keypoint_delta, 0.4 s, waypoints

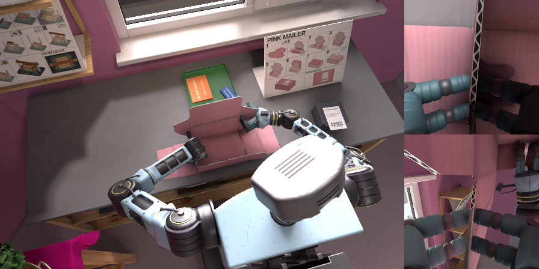R 144 1043 563, -100 4 7, -7 3 -100, 0, tips 19 -5 107, 19 7 108, -19 5 107, -19 -8 108. L -51 1176 437, -6 97 23, 96 0 27, 0, tips 19 7 107, 19 -7 106, -19 -7 107, -19 7 108. Base. Camera 1956, -1 91 42, 100 1 0

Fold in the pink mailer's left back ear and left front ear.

R498498522498511470503506470t500509491i500483477m500490494r500511495 L499507500500501498500501497t500492495i500512492m500513490r500488490 B500500500
